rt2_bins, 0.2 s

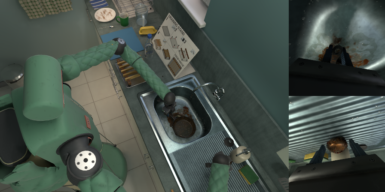R 766 -529 899, 49 -7 -87, 13 99 0, 76. L 696 -47 755, 4 -15 -99, 96 26 0, 27. Base. Camera 215 -485 2140, 25 42 -87, 86 -50 0

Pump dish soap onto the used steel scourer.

0 118 129 147 128 128 128 78 128 128 128 128 128 128 255 128 128 128
